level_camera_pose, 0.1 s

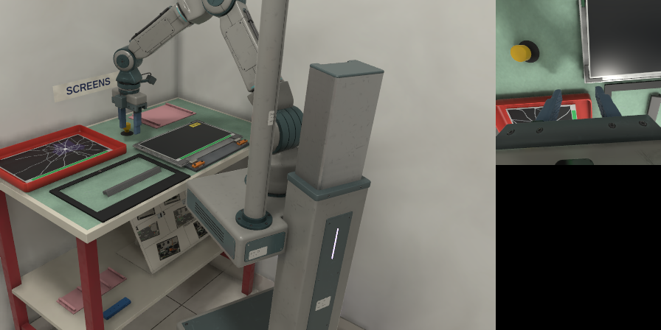R -335 596 1388, -2 100 0, 81 1 -58, 56. Base. Camera 669, 3 45 89, 100 -8 0
R416649597498600500581501442056 B500500500

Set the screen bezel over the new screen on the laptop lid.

R421649583499600499581501442056
